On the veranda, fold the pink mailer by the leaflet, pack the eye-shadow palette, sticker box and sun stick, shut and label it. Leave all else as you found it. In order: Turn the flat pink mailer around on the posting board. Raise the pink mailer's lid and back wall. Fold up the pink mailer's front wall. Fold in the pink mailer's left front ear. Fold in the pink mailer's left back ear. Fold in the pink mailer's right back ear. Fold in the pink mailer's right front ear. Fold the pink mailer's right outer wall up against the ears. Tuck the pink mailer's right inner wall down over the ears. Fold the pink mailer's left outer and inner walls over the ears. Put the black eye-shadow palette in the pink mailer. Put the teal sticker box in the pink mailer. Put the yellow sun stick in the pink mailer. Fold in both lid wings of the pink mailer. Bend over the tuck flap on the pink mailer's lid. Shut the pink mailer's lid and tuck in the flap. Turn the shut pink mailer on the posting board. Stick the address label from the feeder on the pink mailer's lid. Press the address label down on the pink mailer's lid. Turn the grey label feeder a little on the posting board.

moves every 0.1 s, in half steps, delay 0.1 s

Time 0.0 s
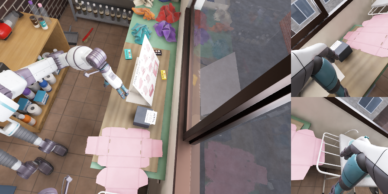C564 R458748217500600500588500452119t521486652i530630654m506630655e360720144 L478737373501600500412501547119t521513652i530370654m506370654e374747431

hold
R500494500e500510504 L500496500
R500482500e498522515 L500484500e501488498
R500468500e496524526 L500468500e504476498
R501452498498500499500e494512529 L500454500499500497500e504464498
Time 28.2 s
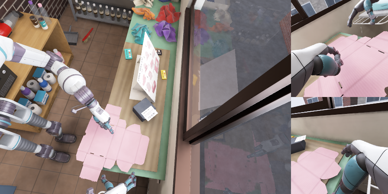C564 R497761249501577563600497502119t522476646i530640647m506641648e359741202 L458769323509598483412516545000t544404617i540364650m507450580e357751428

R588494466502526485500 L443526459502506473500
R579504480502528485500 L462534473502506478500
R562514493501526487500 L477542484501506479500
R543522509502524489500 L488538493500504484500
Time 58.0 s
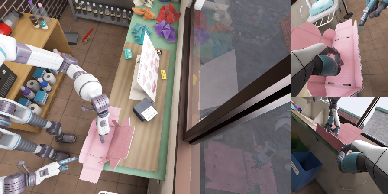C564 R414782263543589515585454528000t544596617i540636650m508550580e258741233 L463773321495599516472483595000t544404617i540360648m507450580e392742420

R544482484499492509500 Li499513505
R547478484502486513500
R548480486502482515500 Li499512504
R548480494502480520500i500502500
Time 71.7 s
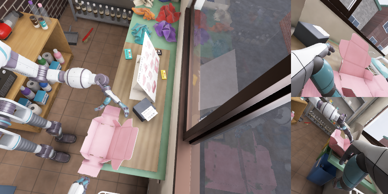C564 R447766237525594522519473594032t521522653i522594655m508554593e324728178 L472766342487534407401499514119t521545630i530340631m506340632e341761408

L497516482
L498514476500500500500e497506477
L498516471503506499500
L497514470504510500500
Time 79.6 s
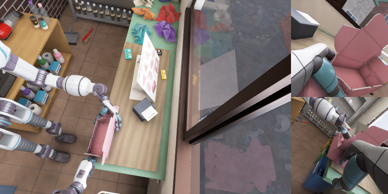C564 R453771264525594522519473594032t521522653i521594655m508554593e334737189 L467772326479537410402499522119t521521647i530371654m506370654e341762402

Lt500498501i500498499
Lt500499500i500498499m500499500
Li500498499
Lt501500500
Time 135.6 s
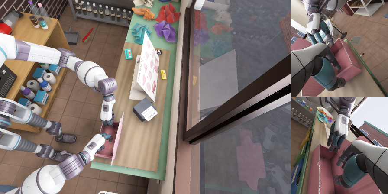C564 R469752294533593515550469581031t522532653i530583655m505584655e349751214 L474755333526596490513507599020t521470654i523414655m509446593e387738432

L481420540t500511500i499490500e504476533
L487450525t500509500i499492500
L494482510
hold
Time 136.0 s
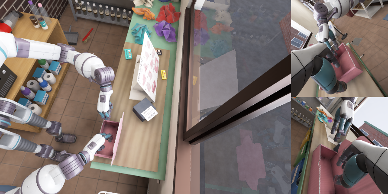C564 R469752294533593515550469581031t522532653i530583655m505584655e349752214 L472744339525596490513507599037t521481654i521403655m509446593e388734437

Li500499500
hold
hold
L500500500
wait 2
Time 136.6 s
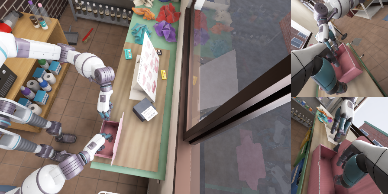C564 R469752294533593515550469581031t522532653i530583655m505584655e349752214 L472744338525596490513507599038t521482654i521402655m509446593e388734437

hold
Lt500502500i500496500m500500501
L500500500t500516501i501480497m499494514
Lt498536495i504459489m497466540
Lt498548485i507452482m497428542
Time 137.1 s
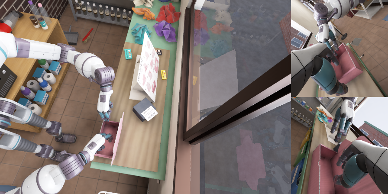C564 R469752294533593515550469581031t522532653i530583655m505584655e349752214 L472744338525596490513507599071t521500654i523380651m507437613e388734437

Lt499543477i507461479m498408521
Lt500527481i505479486m500431498
Lt502511489i502491493m501466491
Lm501488495
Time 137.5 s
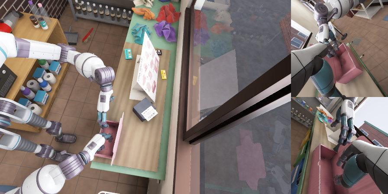C564 R469752294533593515550469581031t522532653i530583655m505584655e349752214 L472744338525596490513507599119t520543631i530342631m506344634e388734437

Lm500495498
R490496494501504505500t500497500i500503500m500503500 L491502511501494503500t500496502i500503503m500502503
R472490484503510518500t500494500i500507500m500507500 L476502532500484507500t500493507i500506507m500507507
R455486466505514526500t500491500i500510500m500510500 L461502554499474509500t500491509i500509509m500510509
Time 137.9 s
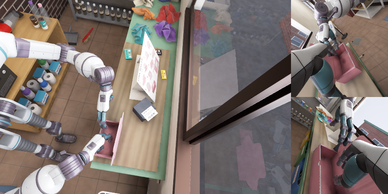C564 R468752293531594515552470580034t521531653i530585655m505585655e349752214 L471744340524597491510507599119t521542632i530342632m506342634e388734437

R444488449503516530500t500489500i500511500m500511500 L454500566500470512500t500489509i500511509m500511509
R439496434500514528500t500489500i500511500m500510500 L450502568499468513500t500489508i500511509m500511509e424490550
R440502425498512522500t500488500i500510500m500510500e455482455 L452502569498468515500t500491505i500511508m500511508e421488546
R441508419494508518500t500489500i500510500m500510500e445478451 L452506569498468515500t500495503i500511508m500511508e418484544
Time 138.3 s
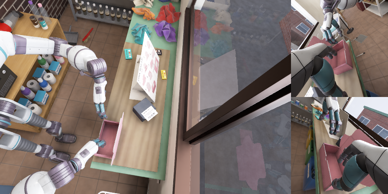C564 R454750280512598515566481572064t521516653i530601655m505600655e340749206 L460744355516599495484508598119t521527644i530357646m506358647e370732450

R441508419492506514500t500489500i500510500m500511500 L452504569501468514500t500497502i500511507m500511507e421480544
R440508420489504507500t500491500i500509500m500510500 L450504568501468514500t500498502i500511506m500511505
R435510425486502504500t500494500 L451504567501468514500t500496502i500509504m500506502
R433506428484500500500 L457502561499472513500t500494503i500507502m500505500
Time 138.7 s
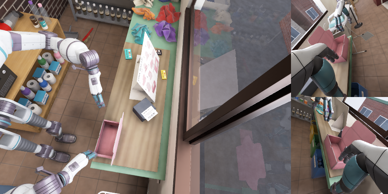C564 R441752264507599508570489571088t521504654i530612655m505613655e326742195 L450745370507600496461506592119t521523647i530370653m506371654e353727459

R434504435481498496500 L464502553500476512500t500491504i500505501m500505500
R437504449481498493500e426462461 L476504537500484507500t500490504i500503500
R445502463483498493500e435468473 L488502516502492504500t500495502i500496499m500501500
R460500477487498495500e455478482 Lt500498500i500497499m500503500
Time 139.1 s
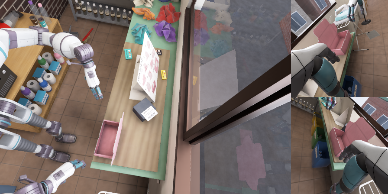C564 R428753252511599496568495573090t521503653i530613655m505614655e310734186 L444745378502600497450504587115t521512652i529380656m506375654e343725462

R483498490492498498500e482488492 Lt500503499i501494498m500501500
Lt500499501i500499499
Lt500499501
Lt500497501
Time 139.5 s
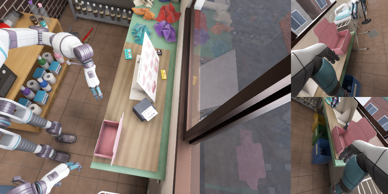C564 R425753251513599493568497573090t521503653i530613655m505614655e308733185 L444745378502600497450503587116t521513652i530376655m506376654e344725462

R500500500 Lt500497501
Lt500497501 B500501500
B500502500
B501504500
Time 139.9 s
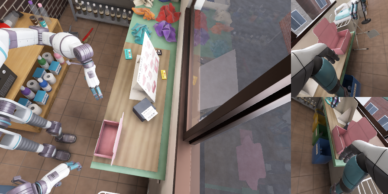C564 R425753251513599493568497573090t521503653i530613655m505614655e308733185 L444745378502600498450503587113t521509653i529376655m506376654e344725463

Lt500499500 B502507500
B502510500
B502512500
B503513500
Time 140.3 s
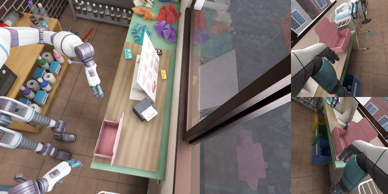C564 R427753255512599493568497573090t521503653i530613655m505614655e309733189 L446745381502600498450503587112t521508653i529376655m506376654e345725466

B503515500
B504517500
B504519500
B505521500
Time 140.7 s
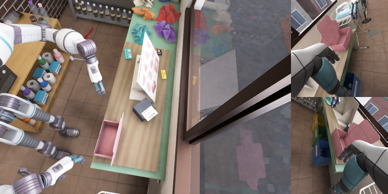C564 R429753261513599493568497573090t521503653i530613655m505614655e311733195 L448745388502600498450503587112t521508653i529376655m506376654e347725473

B505523500
B505525500
B505527500
B506528500
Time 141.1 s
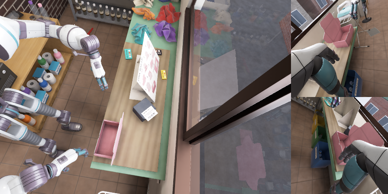C564 R433753271512599493568497573090t521503653i530613655m505614655e315733205 L451745398502600498450503587112t521508653i529376655m506376654e351725483

B507530500
B507531500
B507533500
B507534500
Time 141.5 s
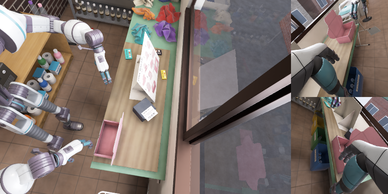C564 R437753283512599493568497573090t521503653i530613655m505614655e319733218 L456745410502600497450503587112t521508653i529376655m506376654e355725495

B507536500
B508537499
B508538499
B508539500
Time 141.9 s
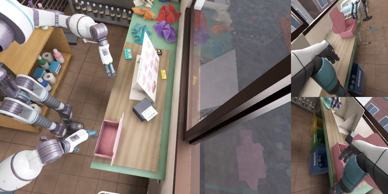C564 R442753298513599493568497573090t521503653i530613655m505614655e324733232 L461745425502600497450503587112t521508653i529376655m506376654e361725509

B508539500
B509540500
B509541500
B509542500
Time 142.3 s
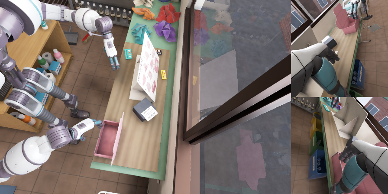C564 R447753312513599493568497573090t521503653i530613655m505614655e329733244 L466745438502600497450503587112t521508653i529376655m506376654e365725521

B509542500
B509543500
B509543500
B509543500
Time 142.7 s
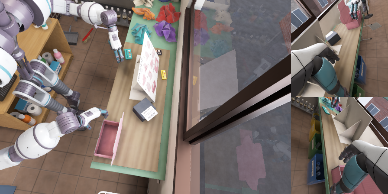C564 R454753331512599493568497573090t521503653i530613655m505614655e336733265 L473745458502600497450503587112t521508653i529376655m506376654e373725542

B509543500
B509543500
B509542500
B509542500
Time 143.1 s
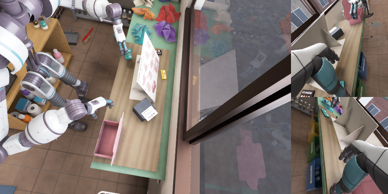C564 R460753348512599493568497573090t521503653i530613655m505614655e342733282 L479745475502600497450503587112t521508653i529376655m506376654e379725559

L500500500 B509542500
B509541499
B509541499
B508540500
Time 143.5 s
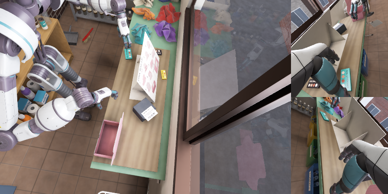C564 R466753364512599493568497573090t521503653i530613655m505614655e348733299 L485745491502600497450503587112t521508653i529376655m506376654e385725576

B508539500
B508538500
B508537500
B508536500
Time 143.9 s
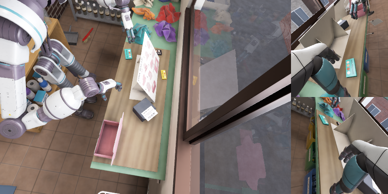C564 R471753380512599493568497573090t521503653i530613655m505614655e354733314 L490745506502600497450503587112t521508653i529376655m506376654e390725591

B508535500
B507534500
B506532500
B506530500
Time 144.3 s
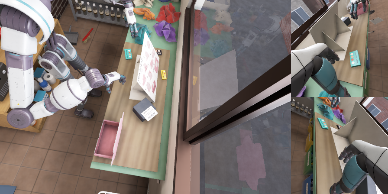C564 R476753393512599493568497573090t521503653i530613655m505614655e358733328 L496745520502600497450503587112t521508653i529376655m506376654e395725605

B506529500
B506527500
B506526500
B505524500
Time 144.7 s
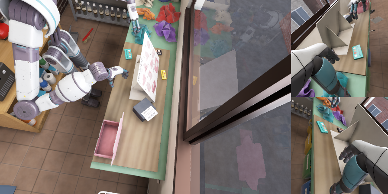C564 R480753403512599493568497573090t521503653i530613655m505614655e361733336 L499745530502600497450503587112t521508653i529376655m506376654e398725613

B505522500
B504520500
B504518500
B503516500
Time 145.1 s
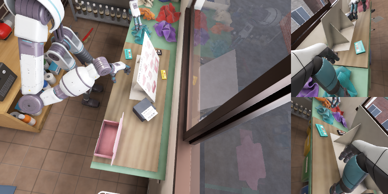C564 R483753413512599493568497573090t521503653i530613655m505614655e365733347 L502745539502600497450503587112t521508653i529376655m506376654e402725624

B503514500
B503512500
B502510500
B502508500
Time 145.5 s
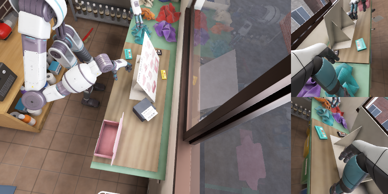C564 R485753418512599493568497573090t521503653i530613655m505614655e367733352 L504745544502600497450503587112t521508653i529376655m506376654e404725629

B501506500
hold
hold
hold
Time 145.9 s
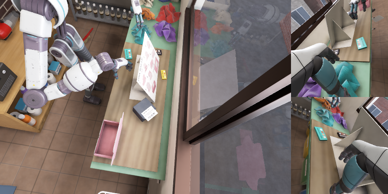C564 R486753419512599493568497573090t521503653i530613655m505614655e368733353 L505745546502600497450503587112t521508653i529376655m506376654e404725630

hold
hold
hold
R494508529t500497500i500503500m500503500 L509488517498494499500
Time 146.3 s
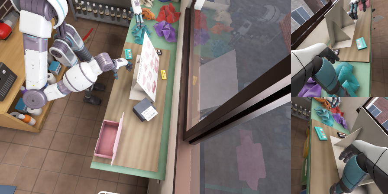C564 R486753419512599493568497573090t521503653i530613655m505614655e368733353 L505745545502600497450503587112t521508653i529376655m506376654e404725630

R489516558t500494500i500507500m500506500 L519478530498488499500
R486522587t500491500i500509500m500509500 L537478536498484499500
R488526600t500490500i500510500m501510500e519556567 L555488533498484499500
R491524609t501490499i500510499m501510500e525562580 L578500530497482498500
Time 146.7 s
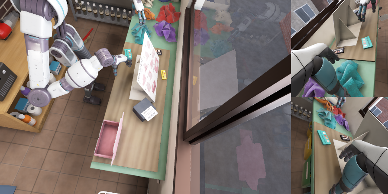C564 R483757434512599493568497573110t521493653i530624655m506623655e371741362 L512741552503600496442505581112t521508653i529376655m506376654e406724631

R499522611t501490497i500509497m500511498e532560584 L591508526498480496500
R508516609t500488495i500510495m500511496e542556585 L595512524498480496500
R517512608t500488494i500514493m500510494e550552588 L590512521498482496500
R527506607i500513494m500506496e560548591 L575510519498484496500
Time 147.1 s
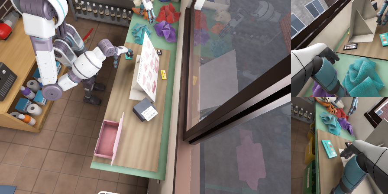C564 R485761457512599492568497573119t522479648i530633652m506637651e379753380 L531743556505600494432507573112t521508653i529376655m506376654e417727627

R537500606498500499500t500498498i500510495e571542593 L558504516498486496500
R549496598490504494500t502500500i500507496e581536599 L532502509499492497500
R557490592480510491500 L511502504
R567484584475516487500t499500500
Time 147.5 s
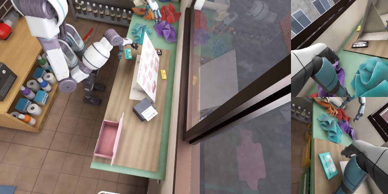C564 R495760477515598484571501571119t523477647i529638650m506639649e396761401 L539744559506600494427508568112t521508653i529376655m506376654e421728625

R578478576472518484500e614500582
R587476565473520482500i501505497e643476541
R596476554475522483500e646462528
R601478541481526484500e619466550
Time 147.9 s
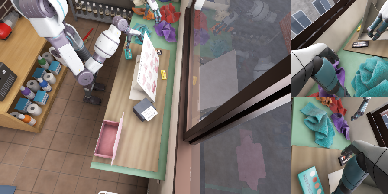C564 R513755490521591463581505559119t522477647i530638650m506639649e424758413 L538744559506600494427509568112t521508653i529376655m506376654e421728625

R604478536485528486500i500505497
R602484528487530487500
R603488519489534487500
R595498508494536490500
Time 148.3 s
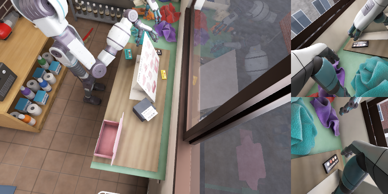C564 R532751495519585451591504542119t521477647i530638650m506640649e438753424 L538744559507600494427509568112t521508653i529376655m506376654e421728625

R585512502500536493500e545476554 L501500498
R567524498503536495500e542476534
R550530495505534499500e538474518
R526524495505522499500e522484506
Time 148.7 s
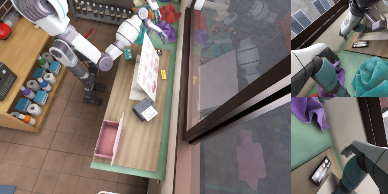C564 R548755495506584446599501513119t521477647i530638650m506640649e451746437 L539744559506600494427509568112t521508653i529376655m506376654e421728625

hold
R498504499
hold
hold
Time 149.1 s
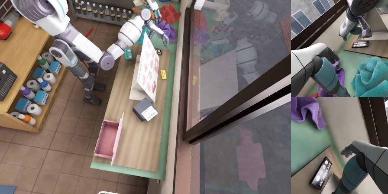C564 R550756495505585447600500509119t521477647i530638650m506640649e452746437 L538744559507600494427509568112t521508653i529376655m506376654e421728625

hold
R501500498
R501498498 L503500499
hold
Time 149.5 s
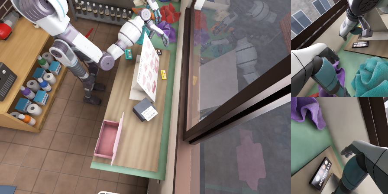C564 R550756494505585447600500510119t521477647i530638650m506640649e452746436 L539744559507600494427509568112t521508653i529376655m506376654e421728625

hold
hold
R500526500e512494479
R500552500e510494471
R501564498e499502478 L500500500
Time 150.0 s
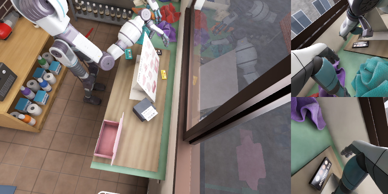C564 R550759495506585447600500510119t521477647i530638650m506640649e453745433 L539744559507600494427509568112t521508653i529376655m506376654e421728625

R501556498
R500546500
R498536499
R500526500500500500500
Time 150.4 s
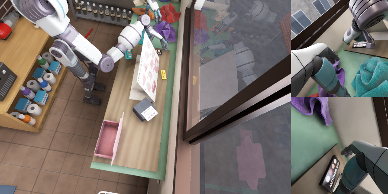C564 R550770494505585447600500510119t521477647i530638650m506640649e451747432 L539744559507600494427509568112t521508653i529376655m506376654e421728625

R500522500
R500514500
hold
hold
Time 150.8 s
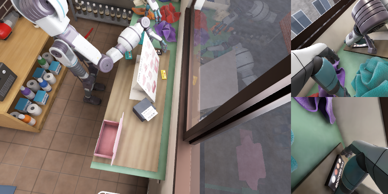C564 R550774494505585447600500509119t521477647i530638650m506640649e450747432 L539744559507600494427509568112t521508653i529376655m506376654e421728625

Rt500502501i500499499m500498501
Ri500499499
Rt500502501i500498500
Rt500504502i500501499m500497502
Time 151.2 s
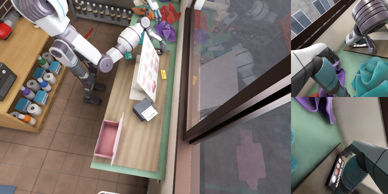C564 R550773494505585447600500510119t521479648i529632653m506638650e450747432 L539744559507600494427509568112t521508653i529376655m506376654e421728625

Rt500503501i500497501m500499500
Rt500501500i501501499m500500501
Rt500502502m500497502
Rt500503502m500496503
